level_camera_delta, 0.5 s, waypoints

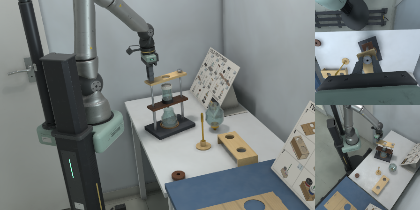R -91 648 1751, 0 100 0, -30 0 95, 26. Base. Camera 954, -4 41 91, 100 9 0

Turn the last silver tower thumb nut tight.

R500500501500599500475 B500500500
